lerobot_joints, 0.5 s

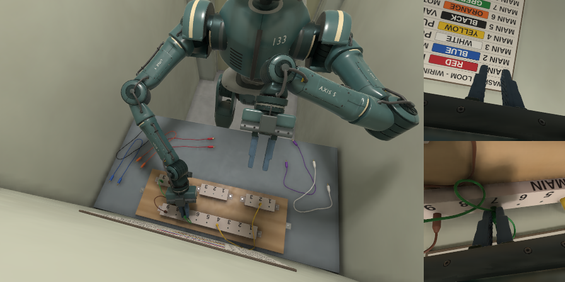R joints 75 33 -107 76 46 -32 59, 630 -159 56, 62 19 -76, -26 97 3, 8. L joints 96 24 -69 114 47 -104 75, 506 59 453, 83 0 -56, 0 100 1, 22. Torso joints 454. Base. Camera 676 19 906, -41 -16 -90, -24 97 -6
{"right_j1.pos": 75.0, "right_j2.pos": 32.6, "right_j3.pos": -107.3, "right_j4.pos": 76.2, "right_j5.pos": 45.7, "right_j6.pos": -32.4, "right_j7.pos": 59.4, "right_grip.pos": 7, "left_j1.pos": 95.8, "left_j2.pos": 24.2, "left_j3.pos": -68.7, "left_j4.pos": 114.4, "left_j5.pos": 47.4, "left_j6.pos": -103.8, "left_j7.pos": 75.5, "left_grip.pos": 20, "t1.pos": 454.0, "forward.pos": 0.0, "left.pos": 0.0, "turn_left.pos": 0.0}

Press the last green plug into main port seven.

{"right_j1.pos": 73.5, "right_j2.pos": 30.2, "right_j3.pos": -109.5, "right_j4.pos": 71.4, "right_j5.pos": 52.0, "right_j6.pos": -31.5, "right_j7.pos": 55.0, "right_grip.pos": 0, "left_j1.pos": 95.7, "left_j2.pos": 23.9, "left_j3.pos": -68.9, "left_j4.pos": 113.1, "left_j5.pos": 47.3, "left_j6.pos": -103.2, "left_j7.pos": 74.9, "left_grip.pos": 20, "t1.pos": 451.9, "forward.pos": 0.0, "left.pos": 0.0, "turn_left.pos": 0.0}
